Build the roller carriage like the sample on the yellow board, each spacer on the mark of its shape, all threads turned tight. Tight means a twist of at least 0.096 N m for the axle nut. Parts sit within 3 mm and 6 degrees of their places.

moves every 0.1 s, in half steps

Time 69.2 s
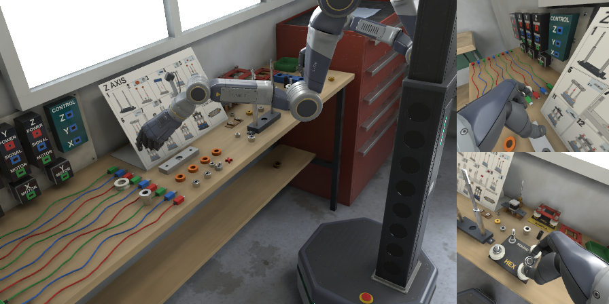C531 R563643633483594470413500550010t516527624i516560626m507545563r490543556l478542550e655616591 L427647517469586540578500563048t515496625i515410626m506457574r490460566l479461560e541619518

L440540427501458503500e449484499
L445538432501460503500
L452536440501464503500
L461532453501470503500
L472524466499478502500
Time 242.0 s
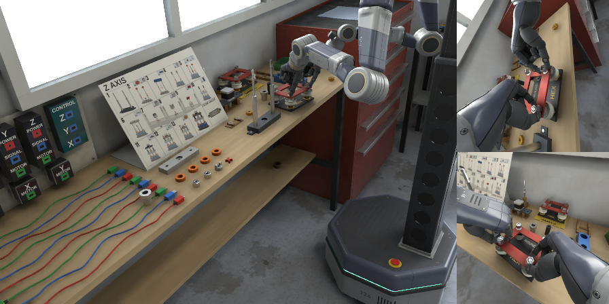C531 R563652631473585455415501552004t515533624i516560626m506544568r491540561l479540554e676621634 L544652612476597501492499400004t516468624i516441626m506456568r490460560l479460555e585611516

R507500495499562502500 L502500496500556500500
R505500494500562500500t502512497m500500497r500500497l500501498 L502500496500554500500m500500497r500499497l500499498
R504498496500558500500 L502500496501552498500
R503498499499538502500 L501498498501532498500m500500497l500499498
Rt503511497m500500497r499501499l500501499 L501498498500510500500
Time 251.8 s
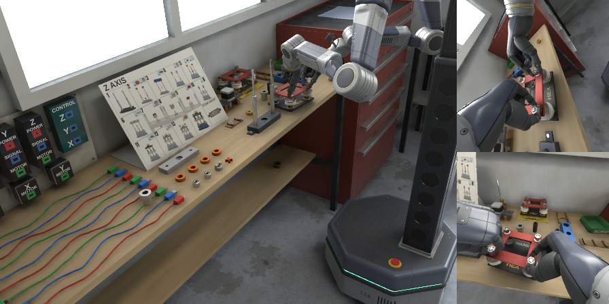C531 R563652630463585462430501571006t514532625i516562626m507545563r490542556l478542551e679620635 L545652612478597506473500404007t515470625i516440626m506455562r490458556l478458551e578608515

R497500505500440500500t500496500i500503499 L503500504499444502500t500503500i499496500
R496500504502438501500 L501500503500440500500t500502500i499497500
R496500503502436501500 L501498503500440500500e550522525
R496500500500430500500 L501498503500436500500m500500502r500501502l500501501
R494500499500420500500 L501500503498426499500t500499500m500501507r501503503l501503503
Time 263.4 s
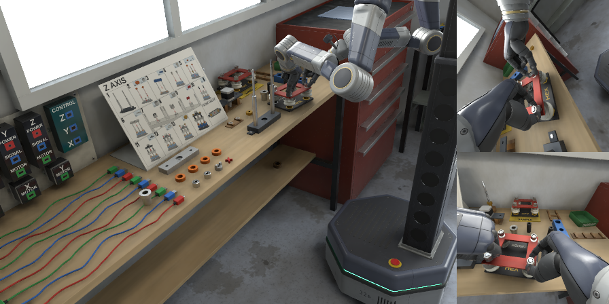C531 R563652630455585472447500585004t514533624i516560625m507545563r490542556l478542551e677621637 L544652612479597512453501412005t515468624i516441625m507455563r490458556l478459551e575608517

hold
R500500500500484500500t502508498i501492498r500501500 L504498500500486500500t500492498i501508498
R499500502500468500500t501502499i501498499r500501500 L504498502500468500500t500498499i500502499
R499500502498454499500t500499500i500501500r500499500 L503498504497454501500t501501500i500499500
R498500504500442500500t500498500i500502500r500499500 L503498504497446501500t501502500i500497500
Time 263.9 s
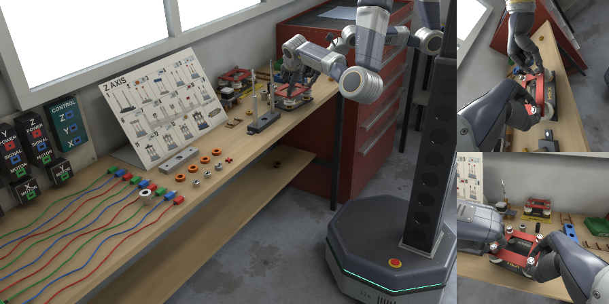C531 R563652630465585460426501567007t514531624i516561625m507545563r490542556l478542551e679621636 L544652612477597505479499402008t514470624i516440625m507455563r490458556l478459551e581610517

R497500505500438500500t500497500i500502500 L503498504500444500500
R497500505500436500500 L503498504500442500500t501501500
R496498503502434501500 L501498503500440500500
R496498500502428501500i499501500 L501500503500436500500
R494500499500418500500 L501500503499426502500
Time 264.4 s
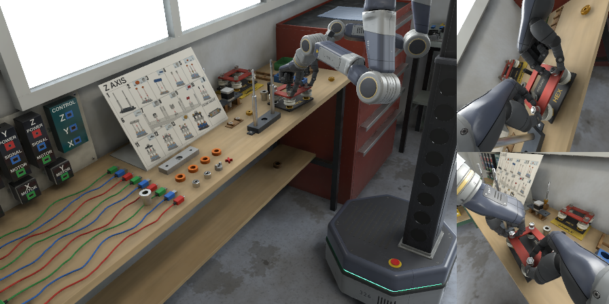C531 R562652630497585448400501508010t514529624i515563625m507545563r490542556l478542551e666622635 L544652613478597491537500407010t515471624i516438625m507455563r490458556l478459551e595616523

R494498499499430502500m500500501r500500501l500500501 L499498502499434502500t500499500i500499500m500500502r500501502l500501502
R498496499499464502500i500501500m500500502r500499502 L498498499499466502500
Rl501498502 L501498498m500499504r500502503l501502503
Rm500500502r500500502l501499502 L504498497500500500500i500499500r500502503
Rm500500502r500500503l501498503 Lm500500502r500500502l501501502
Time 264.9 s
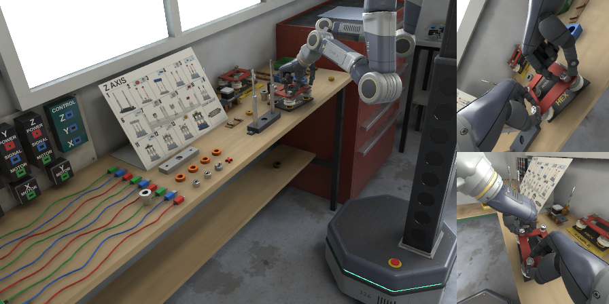C531 R562652630509585448401500484011t514529624i515565625m507545565r490541559l479540553e654621638 L544651613480597486557500418010t516470624i516436625m507454567r490460560l479461554e598618528

Rt501500500m500498505r500500504l501498503 Lt499501500i499499500m499500502r500500502l500500503
Rm500499504r500500502l501498503 Lm499502505r500500502
Rr500500502l500500502 Lr500500502l500500503
R502500501m500500502r500500502l500500502 L500500500m500500502r500500502
Rm499500502 Lm500500502r500500502l501500502
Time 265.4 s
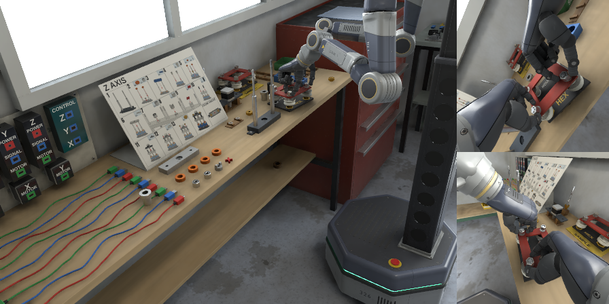C531 R562652630509585448401500484010t515529624i515565625m507543570r491541563l479538558e654621638 L544652613480597486557500418011t515471624i515435625m506456571r490460563l478461558e598618528

Rr499500502l500500502 Lm500500502r500500502l501500502
Rm500500502r499500502 Lm500500502r500500502
R501500498m500500502 Lm500500502r500500502
Rt500502500i500496500m500500503r500499502l500501501 Lt500497500i500503500
R501498498500498500500t500504500i500495500 L501500498t500495500i500504500
Ri501495500 L499498497i500505500
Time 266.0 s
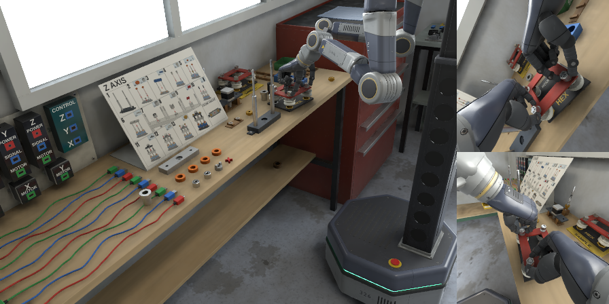C531 R562652630509585448401500483007t515530624i515561626m506543574r490540566l478539560e654621638 L543652613480597486557500418007t515469624i515438625m506457574r490460566l479461560e598618528

R500500500500498500500t500499500i501494500 Lt500501500i500505500
R500500500500500500500i501494500 Li501505500
R503498499500508500500t500504499i500496499r500500499 L500500500500508500500t500496499i500502499
R505500498500520500500t501511498i501494497m500500498r500500498l501500498 L503500499500520500500t501490498i501505498m500500498r500500499l500500498e490494484
R509502500502548501500t501514497i501491496m500500497r500500497 L504500496500546500500t501485496i501508497m500500497r500500497
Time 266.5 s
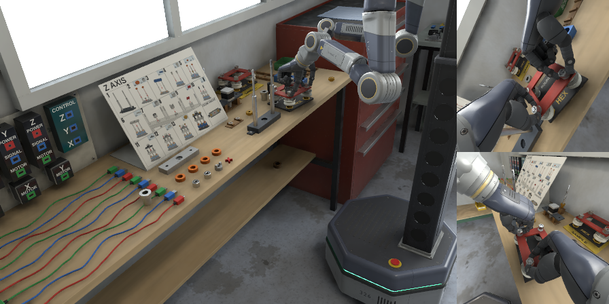C531 R562652630503585447400501495005t515530624i516558625m506543573r490540565l479539559e656622637 L543652612479597488546499411005t515469624i516441625m506456573r490460565l479461559e598617527

R512500499502576501500m500500497r500500497l501500497 L504500496500570500500i502510497l501500497
R510500498500578500500m500500497r500500497 L504500496502572501500m500500497r500500497e465484471
R508500497500568500500t501510497i502489496m500500497r500500497l501500498 L504500497502562501500t500489497i502511496m500500497r500500497l501499497
R506500496500564500500m500500497r500500497l500500498 L503500499500558500500m500500497
R507500495499562502500m500500497r500500497l500500498 L503500499500558500500m500500497r500500497l500500498e447484489
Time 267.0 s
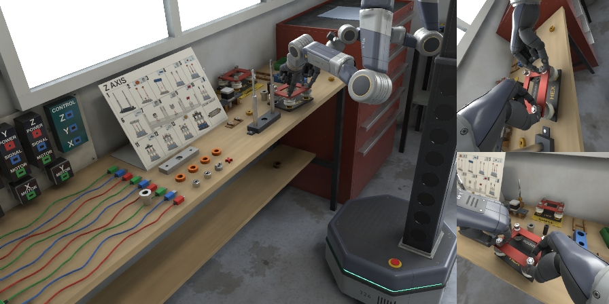C531 R563652630470585457419501559004t515532624i516559625m506544569r490540561l479540555e677621635 L543652612476597503486500401005t515468624i516441625m506456569r490460561l479460555e588613520

R507500495499560502500 L502500496500556500500m500500497r500499497l500500498
R505500494500560500500t502510497m500500497r500501497l500501498 L502500496500556500500
R504498496500546500500 L501498498500542500500m500500497r500499498l500499498
R501498498499522502500m500500497l500501498
R501498498 Lm500500497r500499498l500499498
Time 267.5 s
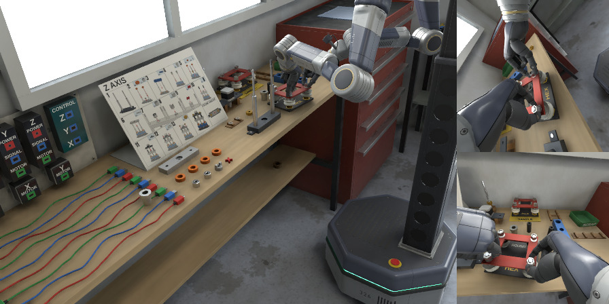C531 R563652630455585472447500585004t514532624i516559625m506544565r490540558l478541552e677621637 L543652612479597511453500412005t516468624i516441625m507456565r490459558l479460552e576609518

Rm500501498r500501499l500501498
hold
Lm500499499r499499499l500499499
R500498500500496500500t502507498i501492497 L502498501500498500500t500492498i501507498l500499500
R500498500500482500500t500502499i500498499 L502500501500484500500t500498499i500502499m500500501r500500501l500500501
R500500500500468500500t500499500i500501500l500500501 L504500502500468500500t500501500i500499500m500501501r501501501l500501501
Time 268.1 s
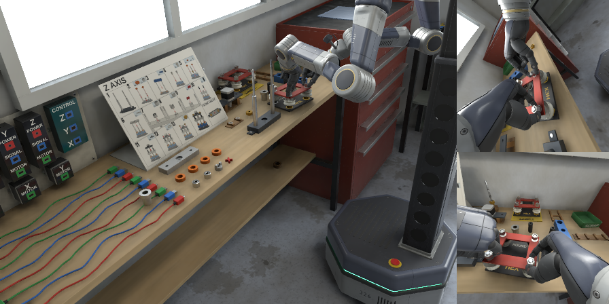C531 R563652630457585469442500581005t514532624i516560625m506545563r490541557l478542551e678621637 L543652612478597510458500409006t515468624i516440625m507455563r490458556l478458551e578610519

R499500502500454500500t500498500i500502500 L504500502500456500500t500502500i500498500
R498500504501444498500t500497500i500502500 L503500504500448500500t501502500i500497500
R497500505500440500500 L501500503500444500500
R497500505500438500500 L501500503500442500500
R496500503502434501500t500501500 L501500503500440500500
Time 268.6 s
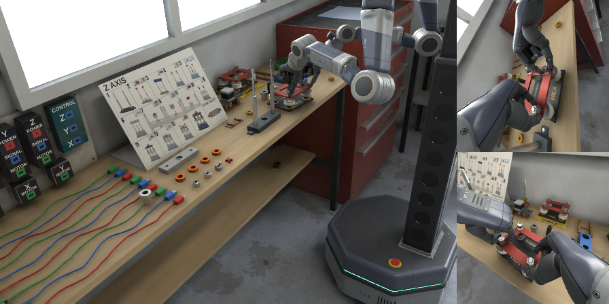C531 R562652630479585452409501542010t514528624i516562625m506545563r490541557l478542552e674621635 L543652612477597499506500400010t515472624i516438625m507456564r491459557l478459552e592614521

R494500499500428500500 L501500503499434502500
R494500499500418500500 L501500503497424501500i499498501
R496498500499428502500e407496511 L499498502500434500500
R497496501499462502500i500501500 L497498501502466501500
Rt500501500i499502500m500499505r500499502l500500501 Lm500500502r500501502l501500502
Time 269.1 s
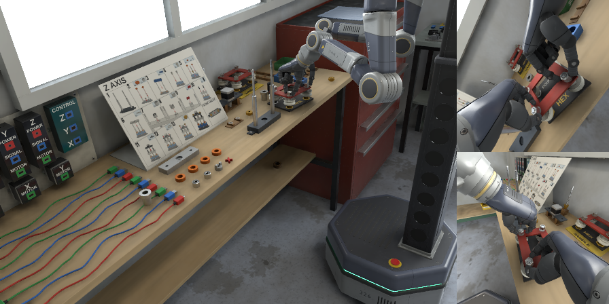C531 R562652631509584447401500483009t514529624i516562625m506545563r490541557l478542552e653621637 L543652613481597487558500418011t516472624i515436626m507456564r491459557l478459552e599618528

Ri500502500
Rt501501500l500500501 Lt499499500
Rr500500502l500500501 Lm500500502r500500502l500501502
Rt501502500i500497500m500500507r500500507l501498507 Lt499497500i500505500m500500509r499500507l500502506
R501500498t501504500i500496500r500500507 L501500498t500495500i501506500
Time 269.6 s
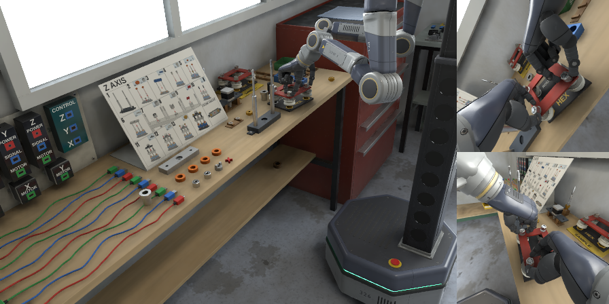C531 R562652630509585448401500483009t515530624i516564625m507544569r490540561l478541554e653621637 L543652613481597487558500418009t515471624i515436626m507457568r491460561l478460556e599618528

Rt500499500i500495500l501498505 Lt500497500i501507500
Ri500495500 Lt500500499i501507500
R501500498500502500500i500495500 L501500498t500497499i500504499
R503500499500510500500t500501500i500499499 L501500498498508499500t500492498i501508497m500500499r500500499l501500499
R505500498500520500500t501506499i501495498m500500499r500500499l500500499 L502500496497520501500t501487497i502511495m500500497r500500497l501500497e491494487
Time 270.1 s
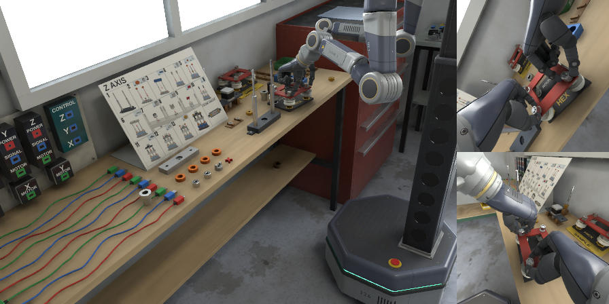C531 R562652630508585447401500486007t515529624i516559626m507544575r490540566l479539559e655621636 L543652613480597487556500417006t515470624i516441626m507456574r490460566l478461559e599618528

R507500499502546501500t501510498i501492497m500500497r500500497l501500497 L504502496500544500500t501486496i502512495
R510500498503572499500t501511497i502489496 L504502496500568500500m500500497r500500497
R513500497500576500500m500500497r500500497l501501497 L503500495500572500500t500488497m500500497r500500497l501499497e469486473
R510500498499568502500m500500497r500500497l501500497 L502500496500564500500i502513496m500500497
R508500497500562500500m500500497l500500498 L502500496500558500500m500500497r500500497
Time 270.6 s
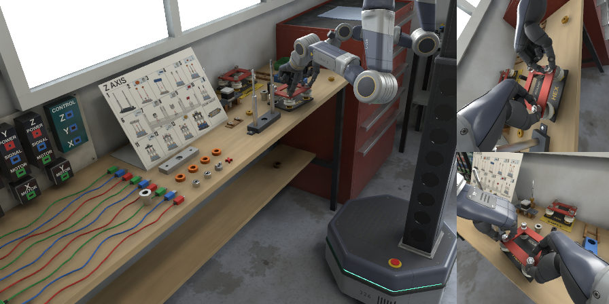C531 R562652630478585452410501543004t514532623i516559625m507544571r490540562l479539556e675621635 L543652612476597499504499400004t516468624i516441626m507456569r490460561l479460555e592614521

R507500495500560500500m500500497r500500497l500500498 L502500496500556500500m500500497r500499497l500500498
R507500495500560500500 L502500496500558500500e443484489
R505500494500562500500t502508498m500500497r500501497l500501498 L502500496500558500500m500500497r500499498l500500498
R504498496500548500500 L501500498501544498500
R504498497500522500500t503508498m500500497l500501498 Lm500500497r500499498l500499499
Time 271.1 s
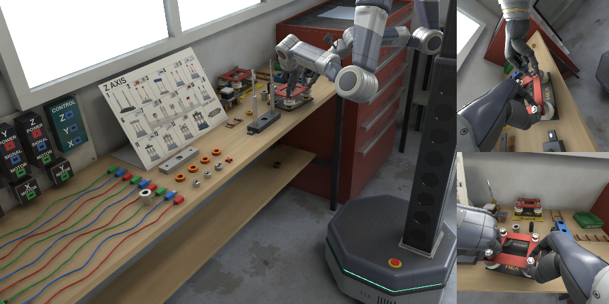C531 R563652630456585470445500583004t514532623i516559625m507544566r491541558l479540553e677621637 L543652612479597511455500411005t516468624i516441626m507456565r490459558l479460552e578610519

R501498498500506500500m500500497r499501498 L503500499500504500500
hold
Lm500499499r499499499l500499499
Rm500501499r500502499l500501499
hold
R503496499
hold
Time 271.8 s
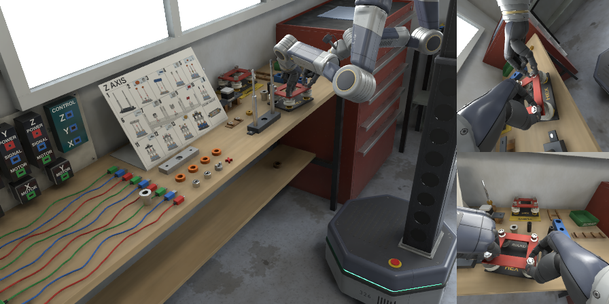C531 R563652630456585472447501585005t514532624i516559625m507545563r490543556l478542550e677621637 L543652612479597511453500412005t515468625i516441626m507455563r490458556l478459551e577610519

hold
R500498500500484500500t503507499i501492498 L502500501500484500500t500491498i502510497
R500498500500468500500t501502499i500497499 L501500503500468500500t500497499i500503499
R501498503500454500500t500499500i500501500 L501500503499456502500t501500500i500499500
R498498504500444500500t499498500i500502500 L501500503499448502500t501502500i499497500
